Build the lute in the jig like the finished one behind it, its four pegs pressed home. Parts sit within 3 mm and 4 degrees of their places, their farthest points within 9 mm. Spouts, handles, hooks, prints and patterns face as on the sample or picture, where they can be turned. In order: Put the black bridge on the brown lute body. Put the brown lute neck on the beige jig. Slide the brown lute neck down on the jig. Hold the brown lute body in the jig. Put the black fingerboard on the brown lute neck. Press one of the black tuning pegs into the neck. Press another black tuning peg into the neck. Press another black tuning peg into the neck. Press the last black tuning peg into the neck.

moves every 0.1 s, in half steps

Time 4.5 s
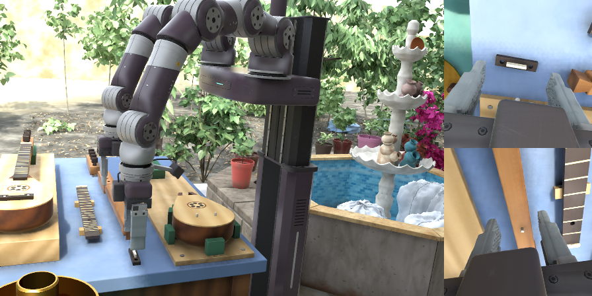C513 R433599543500600499407500463050e457486579 L463602463500600499467501595080e487487496

hold
R500498503
hold
L502496504
R502496504 L502494504
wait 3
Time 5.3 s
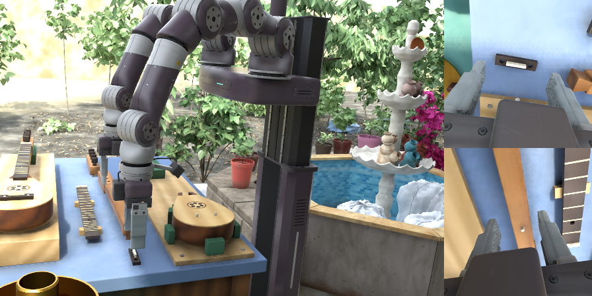C513 R433599543500600499407500463050e457486579 L463601463500600499467501595080e487486496

L503510503
L506524503
L504538501
L503542500
L501532501
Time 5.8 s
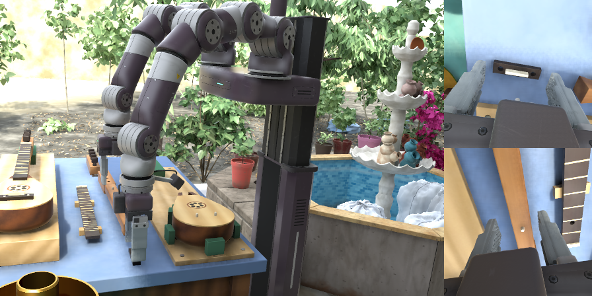C513 R433599543500600499407500463050e457486579 L463609463500600500467500595080e487494496

L501516501
L500504503
hold
hold
L501498501500500500460
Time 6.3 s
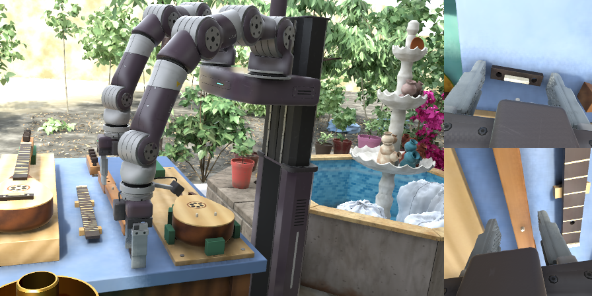C513 R433599543500600499407500463050e457486579 L463612463500600499467501595080e487497496

L501498501500500500460
L501498501500500500460
L500498503500500500490
L500494503500500500490
L502484504500500500490
L503470503
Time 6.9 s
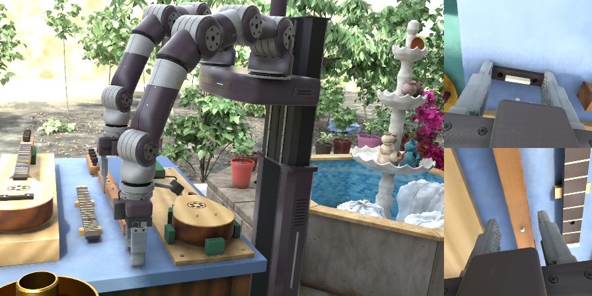C513 R433599543500600500407500463050e457486579 L463610463500600500467500595063e487495496

L503454503500502500500
L504444504500506500500
L512446511500516500500
L520454513500524500500
L528466517501532499500
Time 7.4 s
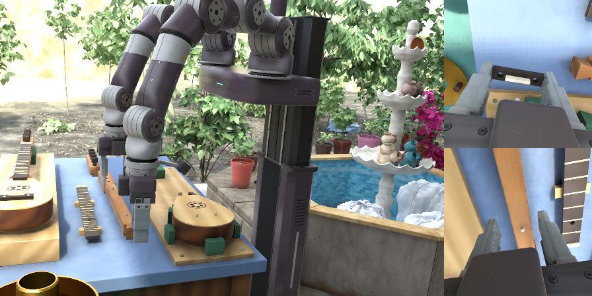C513 R433599543500600500407500463050e457486579 L466598464500600499478501598063e488482496

L531472520501536499500
L531476520500536500500
L531480520500536500500
L529484518500538500500
L529486518500538500500
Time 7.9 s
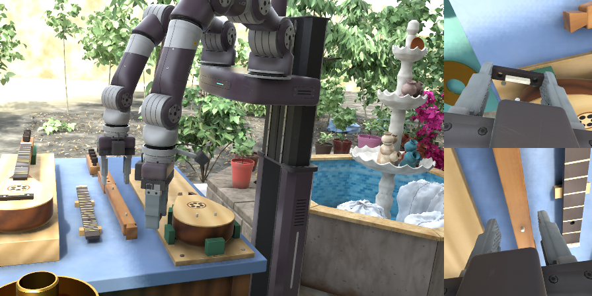C513 R433599543500600499407500463050e457486579 L473593468500600499508501600063e492473496

L528486517499536499500
L528488517500536497500
L528490517501538499500
L528490517500538500500
L528490520500536500500
